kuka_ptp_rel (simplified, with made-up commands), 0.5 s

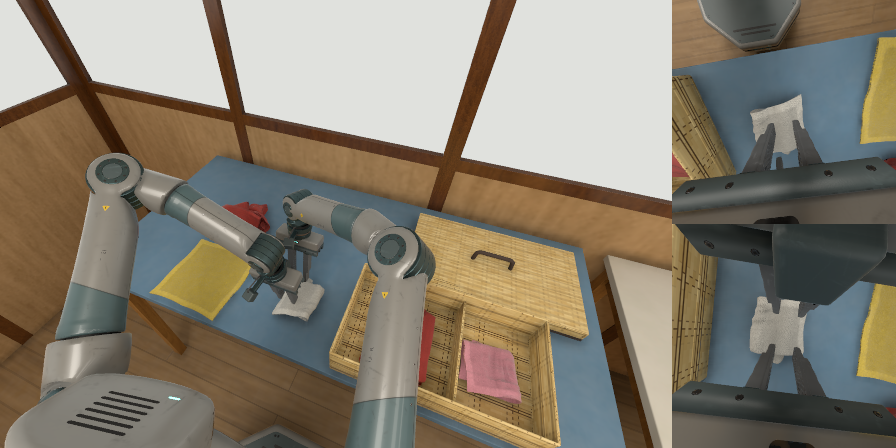R joints 112 -4 -117 74 -50 75 65, 575 114 866, -18 0 -98, 0 100 0, 33. L joints 120 29 -116 129 94 -67 95, 493 112 866, 17 0 -99, 0 100 -1, 33. Torso joints 553. Base. Camera 117 -190 1658, 64 26 -72, 38 -92 1

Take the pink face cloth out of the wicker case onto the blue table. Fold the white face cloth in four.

R: PTP_REL {A1 0.52, A2 0.50, A3 0.35, A4 0.43, A5 -0.34, A6 0.16, A7 -0.86}
L: PTP_REL {A1 0.10, A2 0.33, A3 -0.06, A4 0.14, A5 -0.02, A6 -0.19, A7 -0.48}
